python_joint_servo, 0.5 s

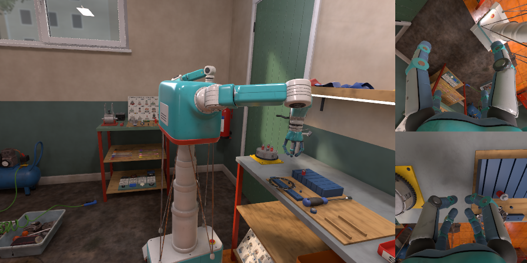R joints 84 64 -95 96 -84 67 10, 483 -311 115, 0 0 -100, -81 -59 0, 24, tips 0 -18 123, 19 0 123, 0 19 123, -18 0 123. L joints 52 93 -20 129 -65 106 -34, 299 363 330, 0 0 -100, 0 -100 0, 126, tips 0 73 123, 73 0 123, 0 -73 123, -73 0 123. Torso joints 471. Base. Camera -366 -1096 482, 36 90 -24, 93 -36 3
right.servo_j([1.466, 1.123, -1.664, 1.676, -1.470, 1.172, 0.181])
right.gripper.move(0.024)
right.move_thumb(0.000, -0.018, 0.123)
right.move_index(0.019, 0.000, 0.123)
right.move_middle(0.000, 0.019, 0.123)
right.move_ring(-0.018, 0.000, 0.123)
left.servo_j([0.908, 1.627, -0.354, 2.259, -1.132, 1.846, -0.589])
left.gripper.move(0.126)
left.move_thumb(0.000, 0.073, 0.123)
left.move_index(0.073, 0.000, 0.123)
left.move_middle(0.000, -0.073, 0.123)
left.move_ring(-0.073, 0.000, 0.123)
torso.move(0.471)
base.move(0.000, 0.000, 0.000)

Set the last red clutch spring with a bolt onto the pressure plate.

right.servo_j([1.416, 1.321, -1.705, 1.663, -1.433, 1.125, -0.054])
right.move_ring(-0.019, 0.000, 0.123)
left.servo_j([0.914, 1.627, -0.353, 2.256, -1.128, 1.851, -0.589])
torso.move(0.469)
